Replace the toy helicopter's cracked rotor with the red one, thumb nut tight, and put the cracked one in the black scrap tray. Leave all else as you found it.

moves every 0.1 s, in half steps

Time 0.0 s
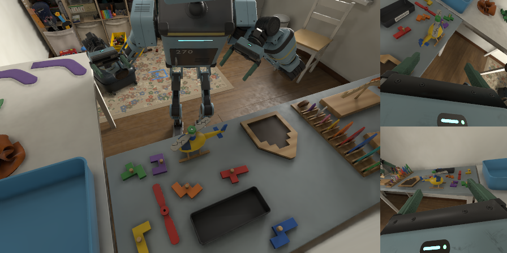C551 R428617414565510425424496435110e393673500 L545614413441562448430493571110e630635453

hold
R500494500 L500494500
R500482500e491478508 L500482500e502482503
R500468500e488460515 L498468501e503464508
R499456503498500501500e487448513 L499454503e503454508
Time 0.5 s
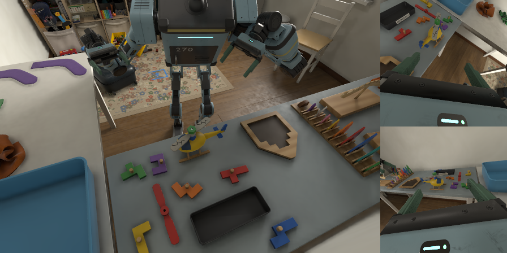C551 R428613414565510425424496435110e391669501 L545610414441562448430493571110e630631454

R499446503e483444506 L501446502e498448501
R500446500e485446503 L500448500e498450501
R501454497e489450502 L500454500e500454504
R500456500e492454503 L500456500498500501500e502456506
R500458500e493456504 L500458500e502458506
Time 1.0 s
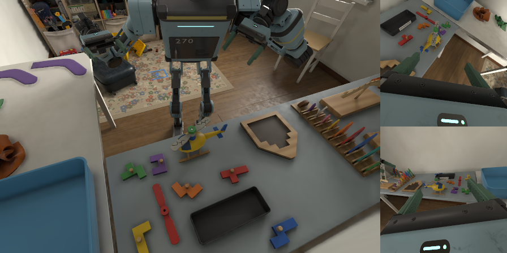C551 R428598414565510425425495435110e387654502 L545596414441562448430494571110e630618454

R500460500e496458505 L500462500e500458504
R500462500e496458505 L501462497e499458506
R500462500e495456508 L501462497e500458507
R499470498e500460512 L500470500502500499500e502462511
R499484498502500499500e503472512 L500486500e503476512
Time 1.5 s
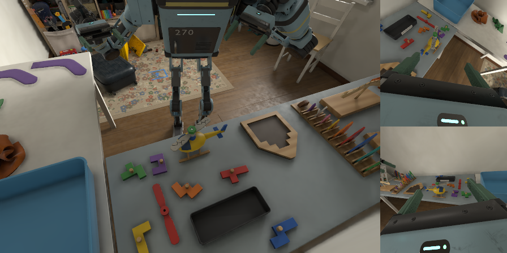C551 R428589414565510425424496435110e386643504 L545586414441562448430494571110e631607456

Re501488509
R502502499
hold
hold
hold
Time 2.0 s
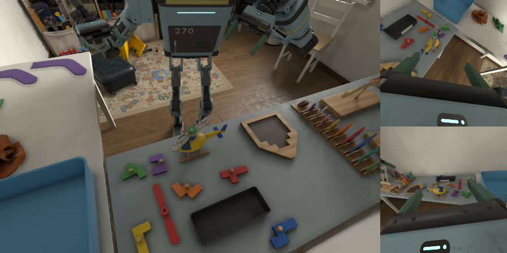C551 R428589414565510425424497435110e386641505 L545587414441562448430494571110e631606457

R516502487506500506497 L502514477499506498492
R535506473513500513491 L502534456499512498480
R552510459519500519500 L502554437501518497500
R561512454523502521494 L505566430500520496486
R554512458522502519500 L503564438498516497500
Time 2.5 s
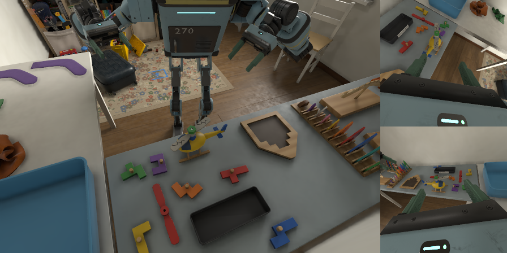C551 R440592405562531428425496434095e375627495 L546599400436564457441495580079e629612458

R547510465520502516500 L503558453496514498500
R543510467517500515495e462400446 L502552458496512498490
R538510471514500515500e477408446 L502548463499510498500
R529510474514502510500e493444449 L502544470499508498500
R526510478513502508500e516492437 L503540475499506498500
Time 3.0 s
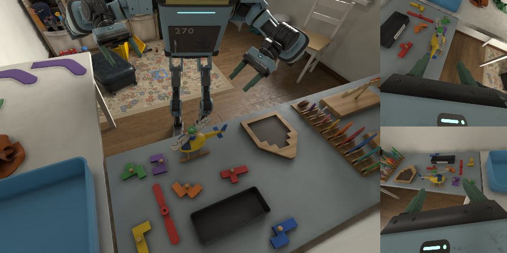C551 R450595397557549434425497434090e366603481 L546612390433564462449498586069e626618459

R527510480513500508500e533526426 L501538476499506498500
R533514474515500512494e549540411 L502546470499508498491
R548520464520500516500e572534387 L502566458499512498500
R563526454526500521494e585514374 L503586450499514498493
R568530451528500525500e592496381 L503590453497514499500
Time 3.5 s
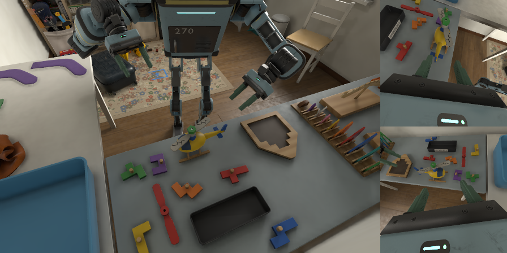C551 R462601388548568444426498433078e382610454 L546629379430564469458499591053e621623458

R568532451528500525494 L503580460497512499497
R568534454527500523500 L502560470499508498500
R566536455527500523494 L500538481500504500500
R566538455527500523500 L502516492
R566540455527500523495
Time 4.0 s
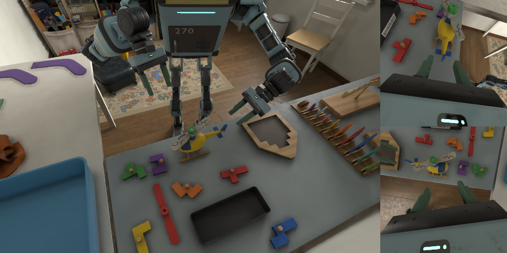C551 R481611375530589465427498432061e407605431 L547641373428564472463499593050e616627456

R566542455527500523500e591454448 L502498499499500498500
R564544456527500523494e593450456
R562542455526502521500
R561544458525500520495
R554540462523500516500
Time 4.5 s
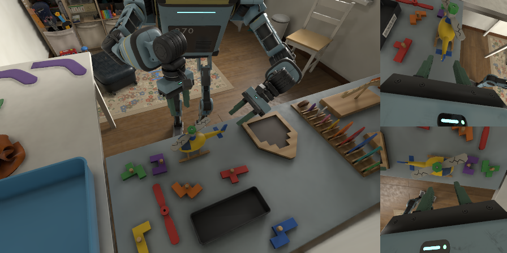C551 R495622364512598486426499432050e435594419 L547641373429565472463500593050e616627456

R546536468519500514500
R539532475515500512500 L498500501
R532526479512500511500
R522518486509520506500
R510508493504564502497
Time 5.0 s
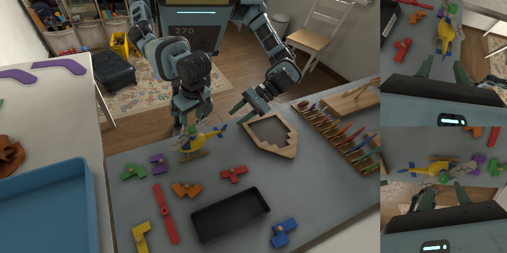C551 R505629358500600500423500436050e460585420 L547641373429564472463500593050e616627456

R501504497500598500500
R499500498500608500500
R499500498500608500500
R501500502501610502500
R498502501501610502500
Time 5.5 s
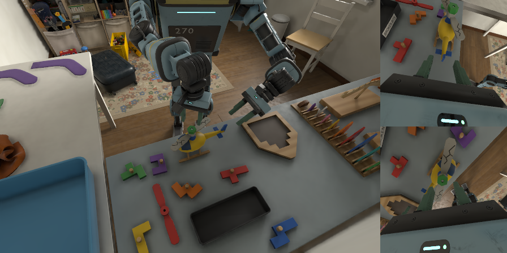C551 R505629357500600500407500537047e462585420 L547641373429564472463500593050e616627456

R500502500501610502500
R500502500498610501500
R500500500498610501500e500512500
R497500499501610502500
R501500502501610502500
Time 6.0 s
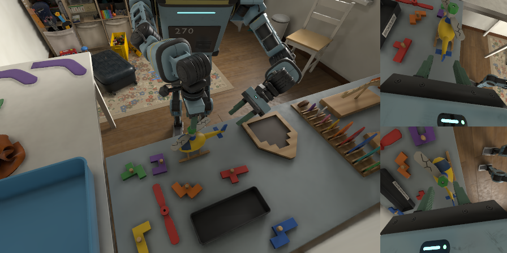C551 R505629357500600500483500599047e462587420 L547641373429565472463500593050e616627456

R500500500500590500500
R500500500500548500500
hold
hold
hold
Le506494501
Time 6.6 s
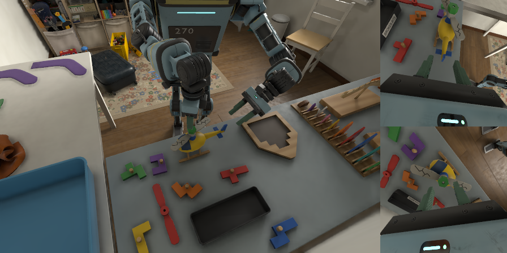C551 R505629357500600500514500599047e463588420 L547641373429564472463500593050e616627456

Le519478500
Le529462498
L503500501e531458497
Le528456496
Le526456495
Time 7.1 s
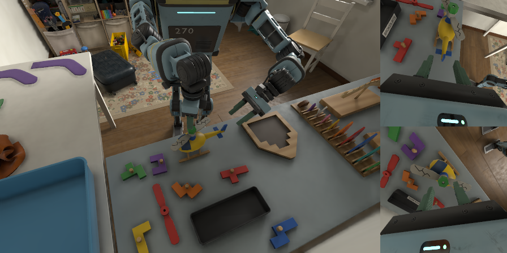C551 R505629357500600500514500599047e463588420 L547641373429565472463500593050e622618455

Le523456495
Le520458494
Le517456494
R500500500 Le513456494
L502498499e511458495
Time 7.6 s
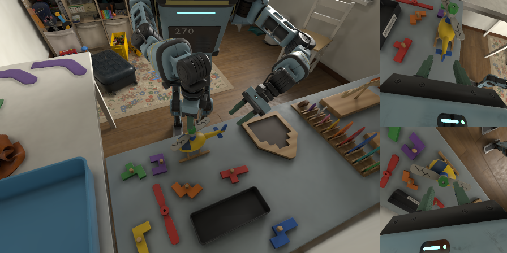C551 R505629357500600500514500599047e463588420 L547641373429564472463500593050e627606454

Le510458493
Le507462493
hold
hold
hold
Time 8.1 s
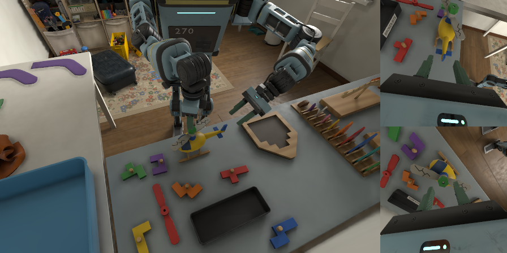C551 R505629357500600500514500599047e463588420 L547641373429564472463500593050e629599452

hold
R502520499500498500497 L486518497498500501484e490506492
R505538497 L470536493498502501473e480512484
R505546497502498499500 L466544491
R502542496500498500500 L467540490500500500495
R502536499500498500500 L473534491
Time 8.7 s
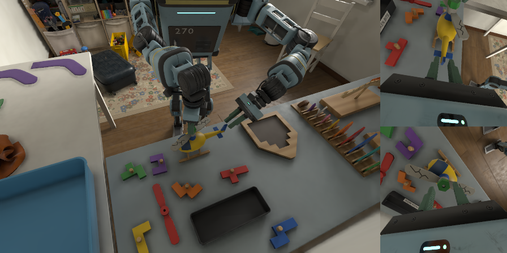C551 R506637357500600500513500599044e464591421 L541648372428564472464500593022e624602449

R500528500 L480526494
R500516500500500500497 L490516495
R500506500500500500497
hold
R500498500500500500476 L501498502500500500478
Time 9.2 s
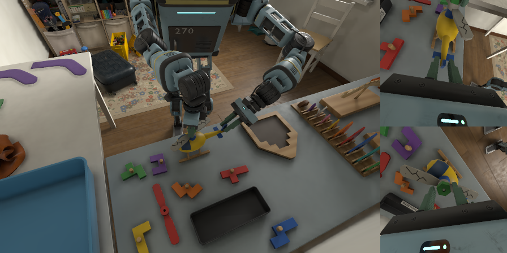C551 R506642357500600500512500599041e464593421 L537653371428564472464500593022e621604447

hold
L500500500
hold
R500500500
hold
hold
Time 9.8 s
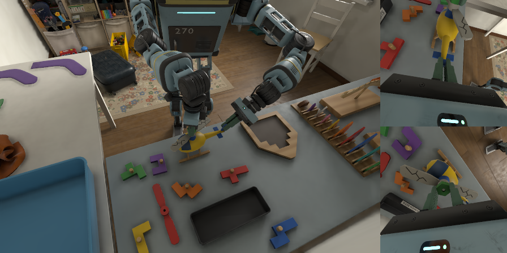C551 R506642357500600500512500599029e464593421 L538652371428564472463500593006e622604448

R500500500499456498500
R500500500499412498500
R500500500499394498500
R499498498501394497500
R501498497501394497500
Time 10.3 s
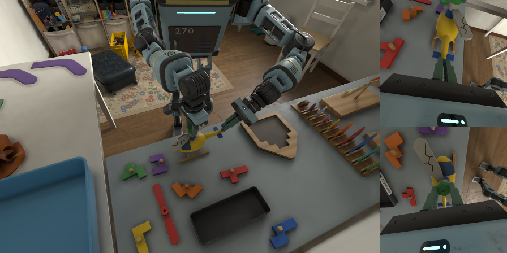C551 R506642357499600500437499578029e464592421 L537652371429564472463500593006e622604447

R502498499501394497500
R500498500501394497500
R500498500501394497500
R500498500501394497500
R502498499501394497500
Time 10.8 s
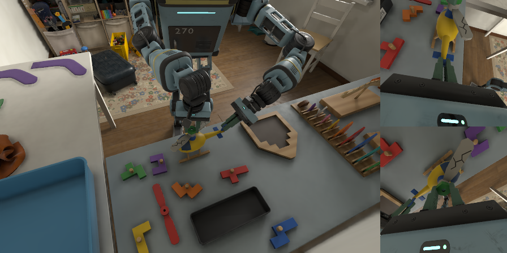C551 R506642357499600500400499490029e463591421 L537652371428564472463500593006e622604447

R502498499502394496500
R502498499502392496500e501500502
R500498500502392496500
R501498502502394496500
R501498502502394496500
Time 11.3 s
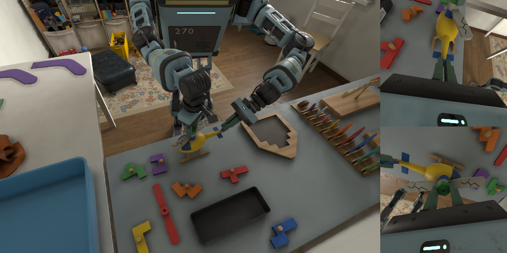C551 R506642356499600499453499412029e463590420 L538652371428564472463500593006e622604447

R501498502502394496500
R501498502502394496500
R501498502502394496500
R501498502502394496500
R501498502503394498500
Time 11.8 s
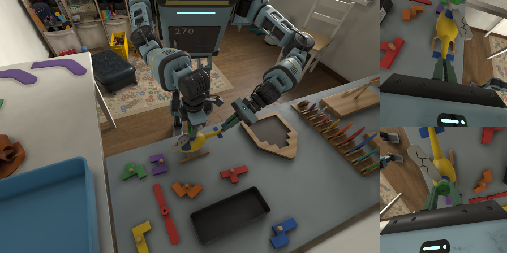C551 R506642356500600499548500412029e461589420 L538652371428564472463500593006e622604448

R501498502502394499500
R501498502502394499500
R500496500502394499500 L498500501
R500496500502394499500
R501496502502394499500
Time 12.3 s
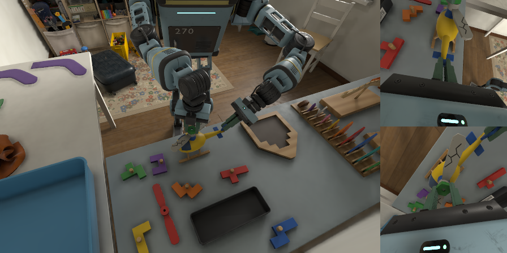C551 R506642356499600499600501491029e462588420 L538652371428564472463499593006e622604448

R501496502502400499500
R501498502502436499500
hold
R501498502502496499500
hold
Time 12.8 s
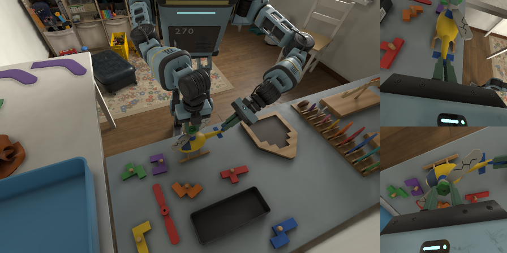C551 R506642356499600499596501529029e462588420 L537652371428564472463499593006e622604448

hold
R501498502502502499512
hold
hold
hold
R497500499500508500500
